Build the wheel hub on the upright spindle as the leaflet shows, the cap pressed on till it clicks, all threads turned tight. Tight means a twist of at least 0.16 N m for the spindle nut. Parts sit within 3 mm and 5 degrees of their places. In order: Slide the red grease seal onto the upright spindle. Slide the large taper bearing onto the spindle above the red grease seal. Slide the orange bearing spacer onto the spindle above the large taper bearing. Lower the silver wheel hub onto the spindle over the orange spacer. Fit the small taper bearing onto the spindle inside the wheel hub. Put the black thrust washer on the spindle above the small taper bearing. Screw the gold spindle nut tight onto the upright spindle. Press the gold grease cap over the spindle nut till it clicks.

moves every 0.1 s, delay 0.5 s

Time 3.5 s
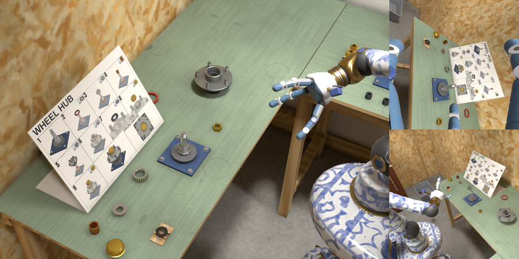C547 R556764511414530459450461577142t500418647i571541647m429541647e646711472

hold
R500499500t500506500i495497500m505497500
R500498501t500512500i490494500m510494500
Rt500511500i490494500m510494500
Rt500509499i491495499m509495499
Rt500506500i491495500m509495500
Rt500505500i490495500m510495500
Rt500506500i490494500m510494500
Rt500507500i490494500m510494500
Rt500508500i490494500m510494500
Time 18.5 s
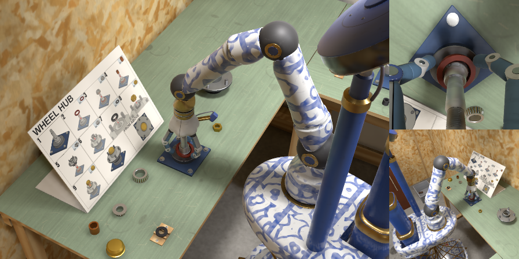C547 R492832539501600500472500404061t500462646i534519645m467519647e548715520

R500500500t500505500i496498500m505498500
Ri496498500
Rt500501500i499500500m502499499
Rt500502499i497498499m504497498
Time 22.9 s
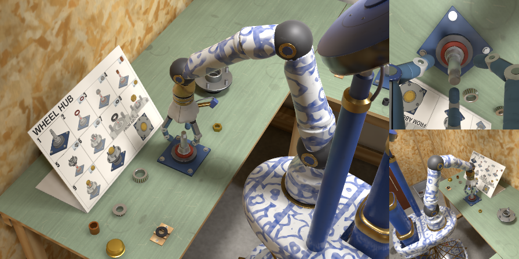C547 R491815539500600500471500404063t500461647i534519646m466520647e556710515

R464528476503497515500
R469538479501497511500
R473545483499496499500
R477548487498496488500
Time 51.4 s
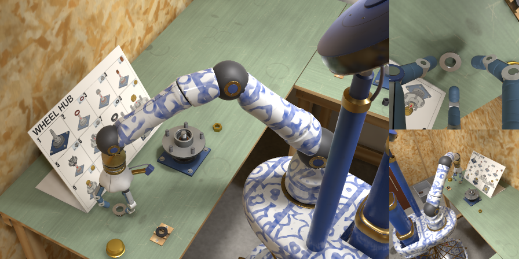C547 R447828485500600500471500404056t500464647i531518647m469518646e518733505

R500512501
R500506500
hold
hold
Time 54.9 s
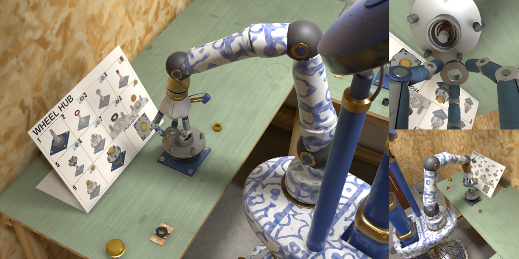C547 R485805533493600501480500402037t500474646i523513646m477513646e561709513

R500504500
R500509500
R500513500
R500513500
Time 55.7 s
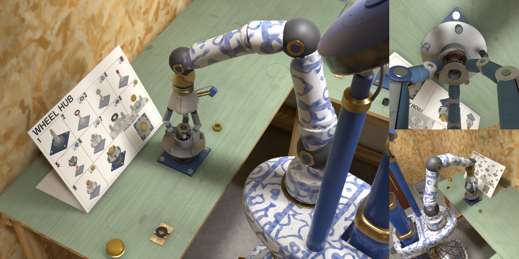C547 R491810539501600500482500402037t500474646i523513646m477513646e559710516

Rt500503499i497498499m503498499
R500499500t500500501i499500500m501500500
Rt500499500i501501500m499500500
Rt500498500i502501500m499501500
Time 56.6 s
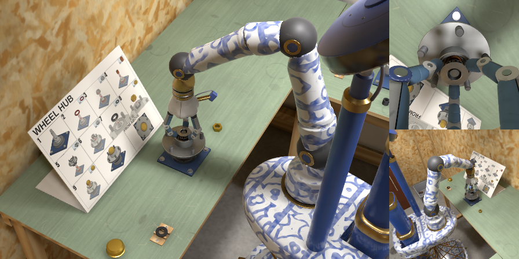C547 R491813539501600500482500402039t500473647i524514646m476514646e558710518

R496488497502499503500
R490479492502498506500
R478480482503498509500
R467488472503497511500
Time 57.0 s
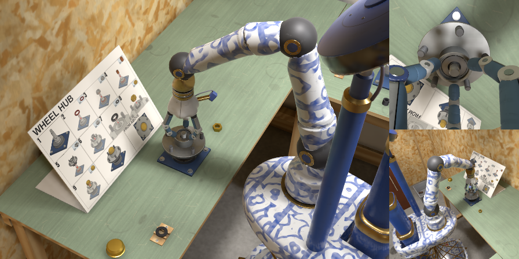C547 R491813539501600500482500402045t500469647i526515646m473515646e558710518

R465495464502497512500
R468500460501497512500
R473504456500496512500
R478507453498496512500
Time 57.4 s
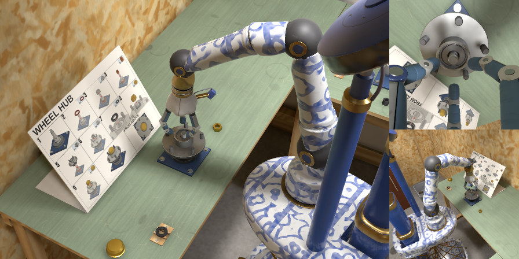C547 R488808536495600502483501401046t500469647i527515646m474515647e560709515

R484509452497496511500
R490511450497496509500
R496513449496496507500
R502514449496496505500
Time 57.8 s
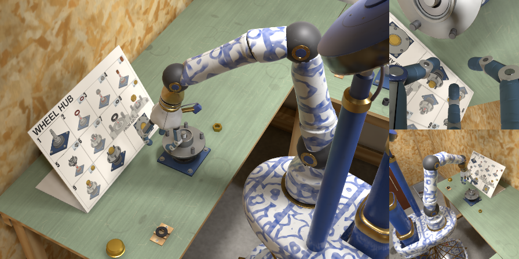C547 R473806521478597505487502401046t500469647i527515646m474515647e560709511

R508515451497496497500
R512516452498496488500
R515519454500496483500
R518520457501496481500e467513490
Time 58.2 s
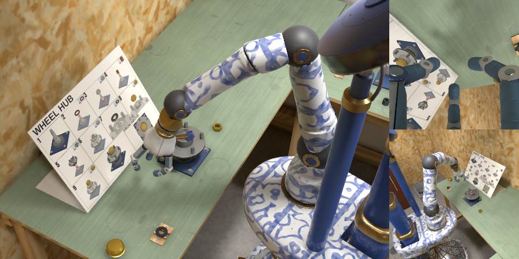C547 R466810500464593500494497400046t500469647i527515646m474515647e558709508

R517521467503497480500e465517489
R513521478504497482500
R506513490503498489500
R502504497
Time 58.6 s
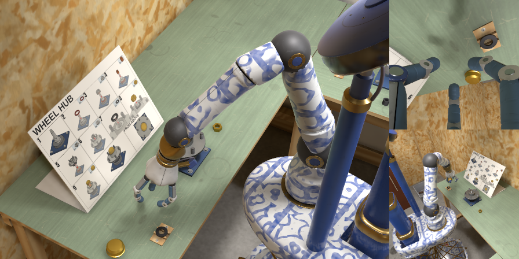C547 R469816481469595495498494400046t500469647i527515646m474515647e553711505

hold
hold
R498505502
R496512504
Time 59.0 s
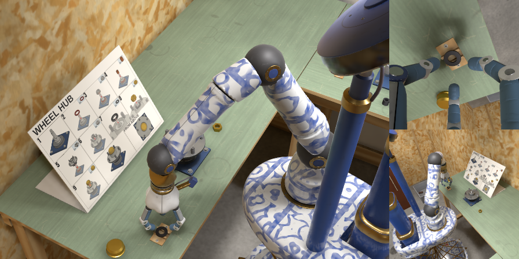C547 R477825467497600499502499400046t500469647i527515646m474515647e538717501

R496519504500501500500
R497523502
R499519501
R499512501
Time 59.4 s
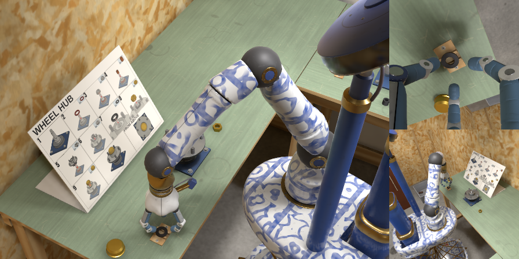C547 R477826466500600500502500400046t500469647i527515646m474515647e536719500

R500505500
hold
hold
Rt500503500i498499500m503498499
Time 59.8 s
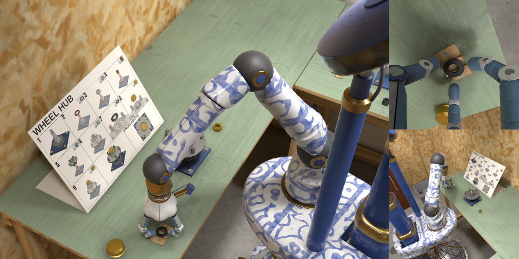C547 R476835467500600500502500400046t500469647i527515646m474515647e532722500

Rt500508500i493497500m505497499
Rt500511500i491495500m505497500
Rt500505500i496498500m504498500
Rt500504500i496498500m504498500
Rt500502499i498498499m503499499
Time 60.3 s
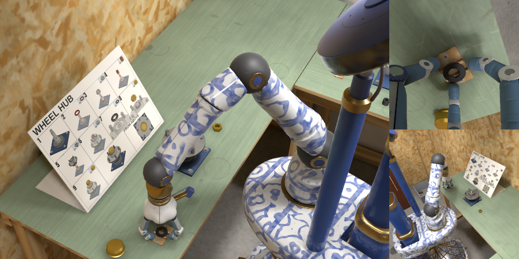C547 R476837467500600500502500400046t500469647i527515646m474515647e530723500

Rt500505498i494496498m505497498
Rt500504498i495497498m504498498
Rt500503499
hold
Ri496498498
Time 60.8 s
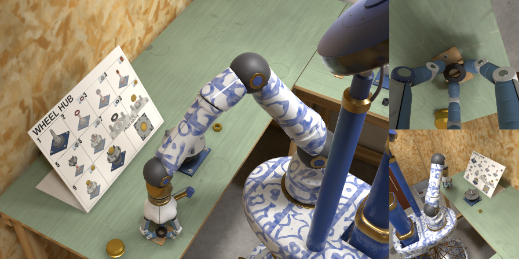C547 R476837467500600500502500400032t500477647i521512647m479512647e530723500

hold
hold
R500491501500500501500
R499480503499500503500
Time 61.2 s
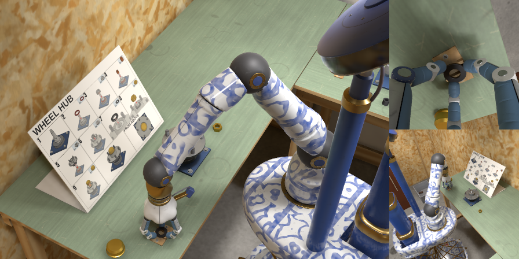C547 R476837467500600500502500400031t500478646i520512647m479512646e530723500

R496470513498501509500
R492465526497501514500
R491466536497502517500
R492470543498502517500
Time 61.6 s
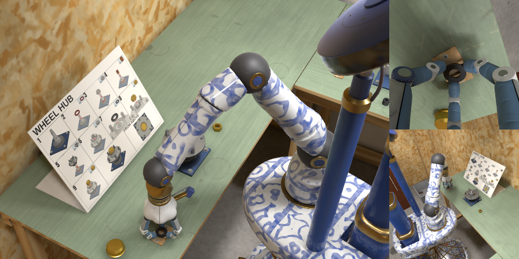C547 R476837467500600500502500400031t500478647i520512646m479512646e530723500

R494473547500502512500
R496476549503502506500
R500479549504502499500
R504481549504502493500
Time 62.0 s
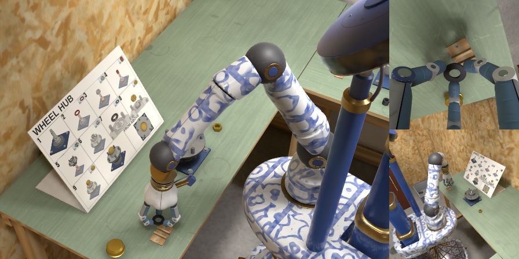C547 R474825473488599497501497400031t500478647i520512646m479512646e541716503

R508483550503502491500t500504498i495498498m504497498
R513487551502502490500i494498498
R518490549501502490500m505497498
R522493548501502490500
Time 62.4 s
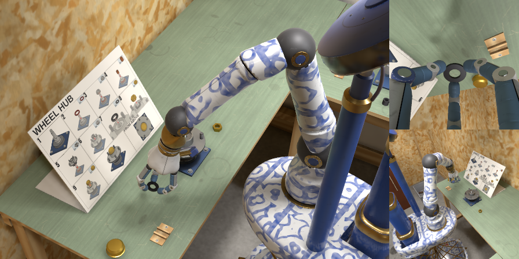C547 R470814492470595497499497400031t500478647i520512646m479512646e556710507

R527498545500501490500i495497498
R530503541499501491500
R526510532499502492500
R520515521499502493500
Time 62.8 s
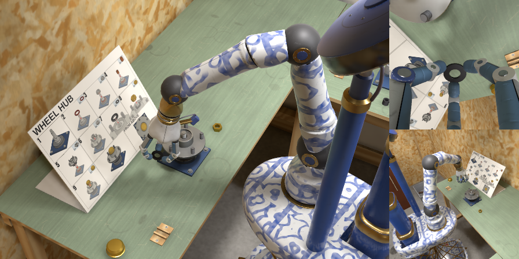C547 R473807511479598501496501400030t500478646i520512646m479512646e559709510

R510511510t500503499i496497498
R504504503t500502500i496498499m504498499
hold
Rt500503499
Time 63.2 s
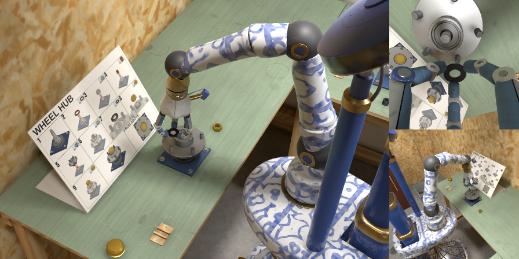C547 R486805533495600501494501400030t500479646i520512646m479512646e561709513

R499500500
R499502500
R499505501
R500506501
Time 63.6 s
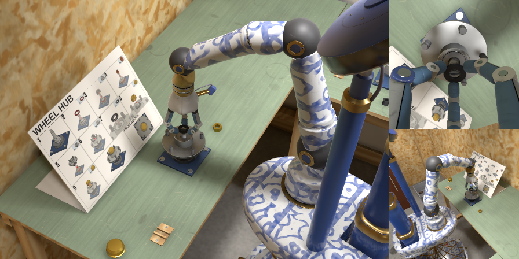C547 R491809539501600500492500400031t500478646i520512646m479512646e560710516

R500506500
R500506500
R500507500
hold
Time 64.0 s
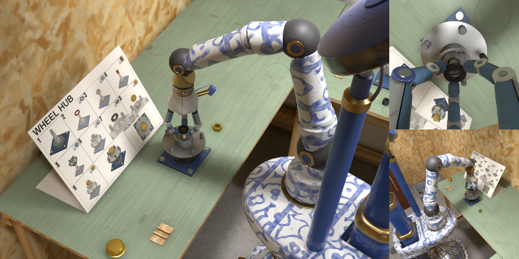C547 R491810539501600500492500400031t500478646i520512646m479512647e559710516

hold
Ri496497498m504499498
hold
Rt500502499i497498499m503499499
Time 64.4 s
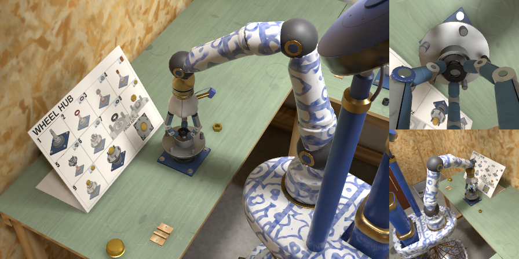C547 R491813539501600500492500400031t500478646i520512646m479512647e558710517

Rt500501500i499500500m501499500
R500499500t500499500i500501500m499500500
Rt500499500i501501500m498500500
Rt500498500i501501500m498501500
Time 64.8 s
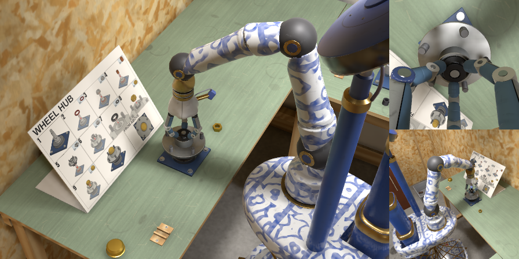C547 R491814539501600500492500400031t500478646i520512647m479512646e558711517

Rt500498500i502502500m498501500
Rt500497500i503502500m497502500
Rt500496500m499501500
Rm499501500
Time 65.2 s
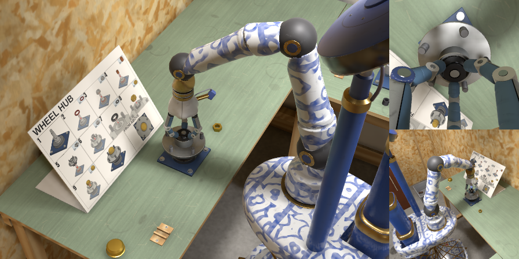C547 R491814539501600500492500400032t500477647i521512647m479512646e558711517

R500498501t500498500
R500487503501500502500
R501477509502501504500
R506478524502502504500
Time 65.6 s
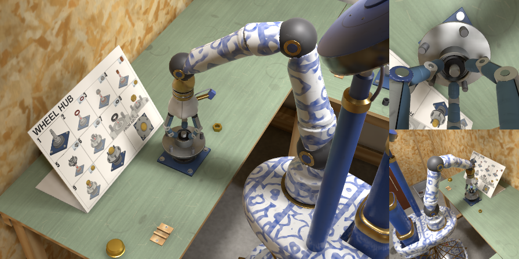C547 R491813539501600500492500400037t500475647i523514647m476513646e558711517

R512487539502502503500
R519500544
R526511541502502501500
R531519535
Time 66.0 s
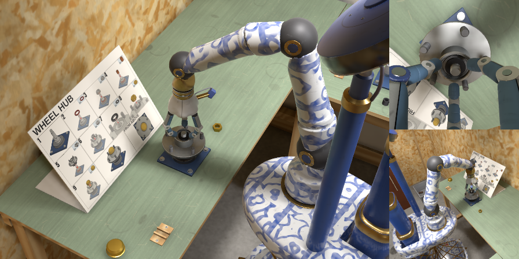C547 R491811539500600500492500400041t500471647i525515647m475514646e559710516

R535524529502502500500
R537529521502502500500
R535531515502502500500
R526531509498502497500
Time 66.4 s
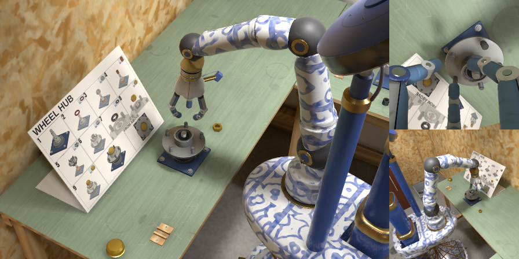C547 R496806553495600503490502401041t500471647i525515647m475514646e564709516

R516527505495502494500
R507516502496501495500
R502505500
hold
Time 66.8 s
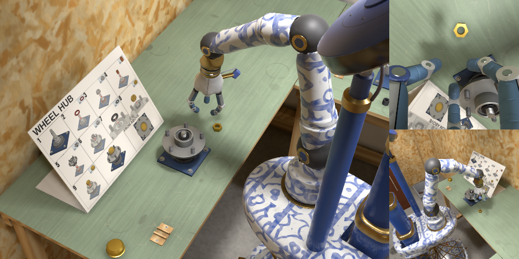C547 R508814565494600505487504401042t500471647i525515647m475514646e566709519

hold
R500505498
R500511496500501500500
R500519496
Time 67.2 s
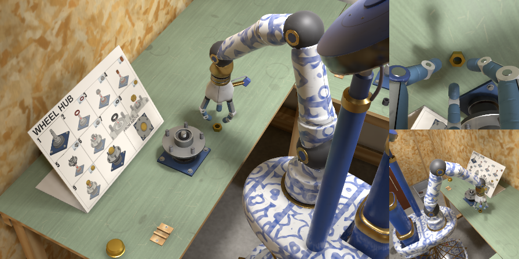C547 R518827569500600500485500401042t500471647i525515647m475514646e563711526

R500523498
R499518499
R500512500
hold
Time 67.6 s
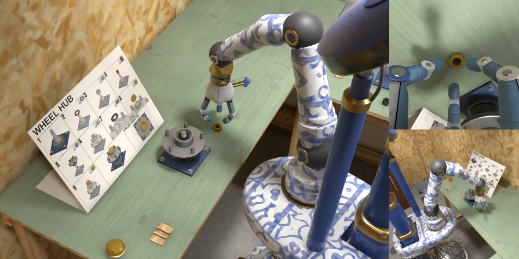C547 R518828568500600500485500401042t500471647i525515647m475514646e563712526

hold
hold
Rt500506500i495497500m505498500
R500500500t500512500i490494500m509495500
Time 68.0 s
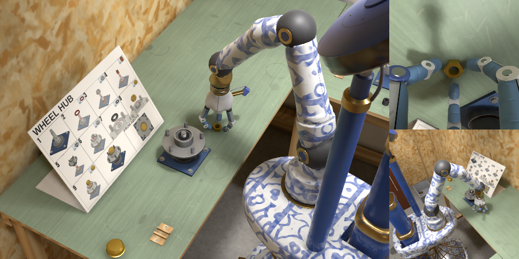C547 R518835567500600500484500401042t500471647i525515647m475514646e560714530

Rt500511500i490494500m510494500
Rt500504499i495497498m504497499
Rt500506497i491495496m509495496
Rt500510495i487492493m513492493
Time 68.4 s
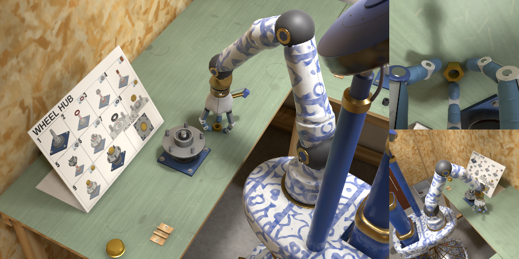C547 R518837567500600500484500401041t500472647i525515647m475514646e559714531

Rt500511495m514492493
Rm513493493
hold
hold
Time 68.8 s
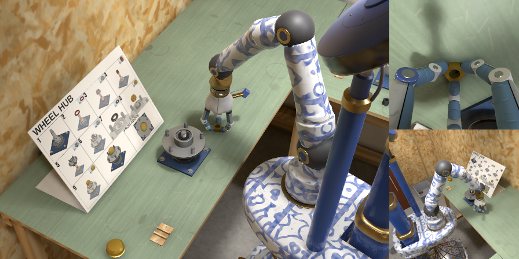C547 R518837567500600500484500401024t500481647i517510647m482511647e559714531

R499490499503500503500
R497478499505500505500
R490464496506500506500
R481456493504500505500
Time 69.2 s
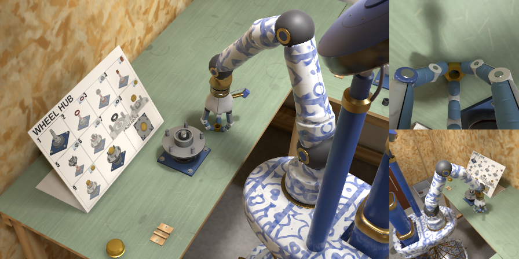C547 R518838567500600500484500401022t500482646i516509646m483510646e559714531

R473454489499500500500
R469456485495499496500
R465461478495499496500
R466467470497500498500
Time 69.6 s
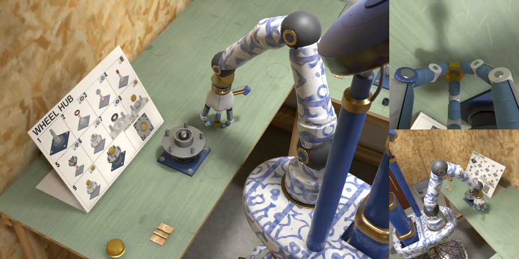C547 R517833567496600504484503401022t500482646i516509646m483510646e562712527

R468477461497500498500m512492494
R473489456497499498500
R481504460498499498500
R490513468498500498500
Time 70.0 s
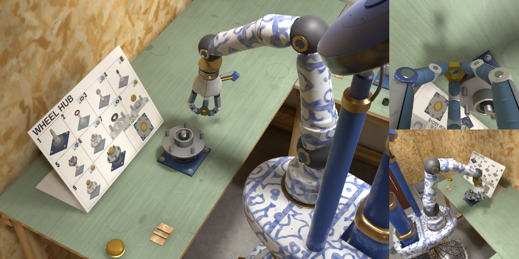C547 R505812562496600504484503401022t500482646i516509646m483510646e566709518

R496510483498500498500
R499503494
hold
hold
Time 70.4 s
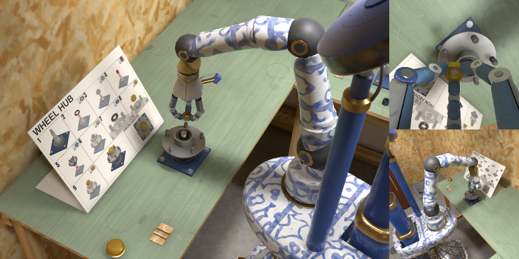C547 R494804547499600501485501401022t500482646i516509646m483510646e563709515

R500500501
hold
R500500501
R500500501
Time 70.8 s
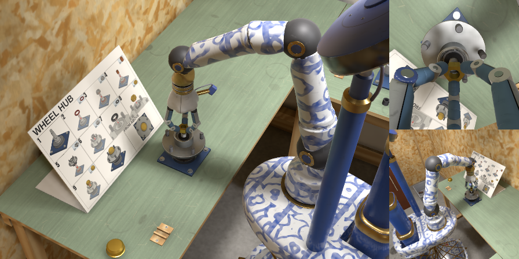C547 R491808538501600500485500401022t500482646i516509646m483510646e560710515

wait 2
R500505501
R500509501
R500511500
R501510500501502500500
R500506500501512500500
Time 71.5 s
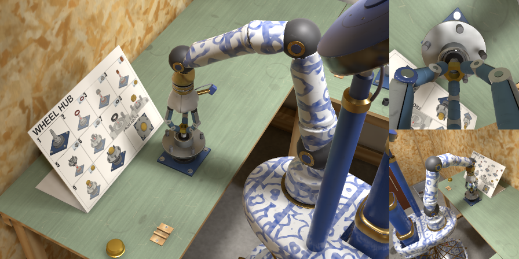C547 R491808539501600499485500401022t500482646i516509646m483510646e560710516

R500502501500525500500
R500501501500540500500t500509496m511490494
R500501501500553500500i487494493
R500501501500559500500
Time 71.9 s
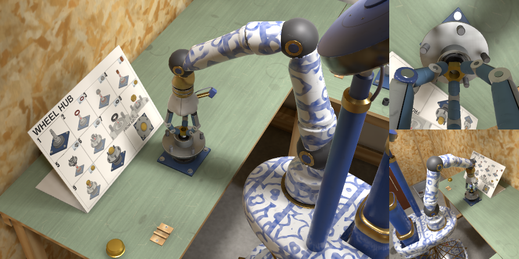C547 R491812539501600500485500401022t500482646i516509646m483510646e559710517

R500501501500559500500
R499501501500559500500
R499501501499559500500
R500501501499560500500
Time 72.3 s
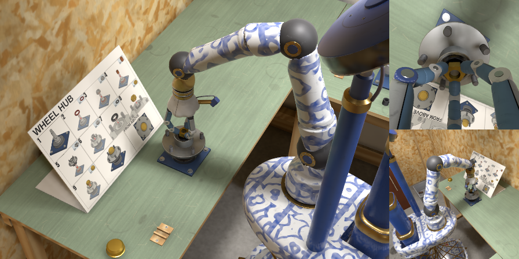C547 R491812539501600500444501417022t500482646i517509646m483510646e558710516

R500501502500559500500
R500501502500559500500
R500501501500560500500
R500501501500560500500
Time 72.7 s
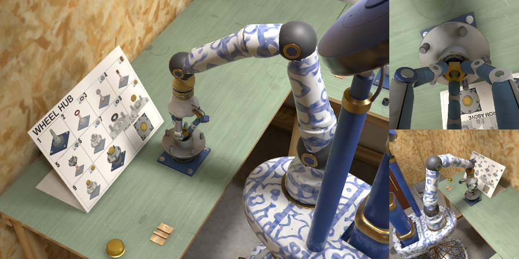C547 R491813539501600500402501479022t500482646i517509646m484510646e557710514

R500501502500559500500
R500501502500559500500
R500501501500560500500
R500501501500560501500
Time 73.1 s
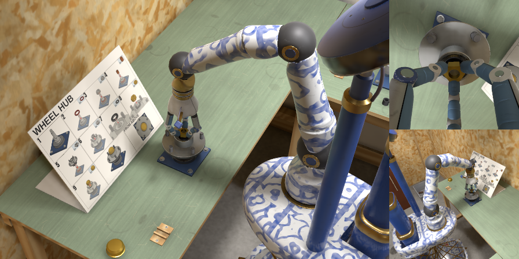C547 R491813539501600500421501561022t500481646i517509646m484509646e557710513

R500501501500559501500
R500501501500559500500i487496495m511492494
R500501501500560500500
R500501501500560500500
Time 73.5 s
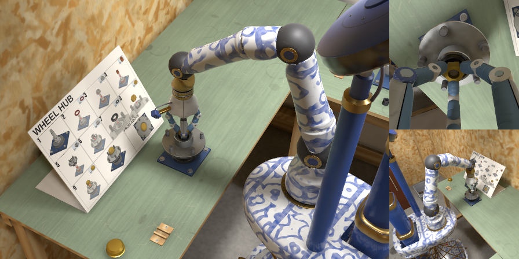C547 R491813539501600500496500600022t500481646i517508646m483509646e556710512

R500501501500558500500
R500501501500547500500t500511495i489494494
R500501501500534500500
R500501501500519500500
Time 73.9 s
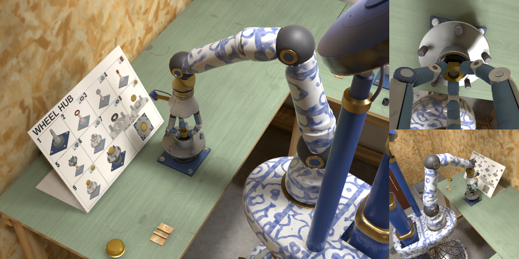C547 R491813539501600500581500559022t500481646i516509646m483509646e555710510

hold
hold
R500500500t500508497i492495496m510494495
R500500500500497500500t500503499i497498499m504498499
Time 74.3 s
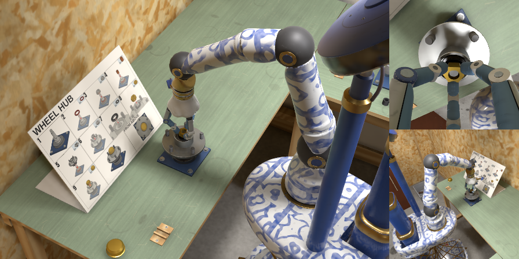C547 R491813539500600500599500487022t500481646i515510646m482509646e555710509

R500500501500487500500t500499500i500501500m499500500
R500500501500474500500t500499500i501501500m499501500
R500500500500460500500t500498500i502500500m499501500
R500500500501449500500t500498500i503500500m499502500
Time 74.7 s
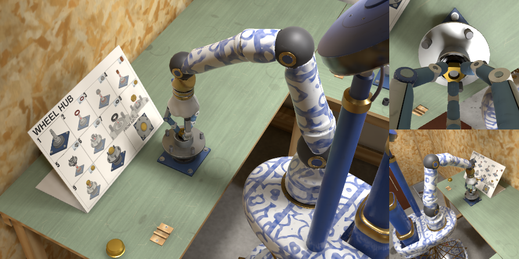C547 R491813539500600500597500477022t500481646i515510646m482509646e555710508

R500500500501443500500t500497499i503501499m498502499
R500500500500442500500i503501499
R500500500500442500500t500499499i501501500
R500500500500442500500t500499500i501501500m500501500
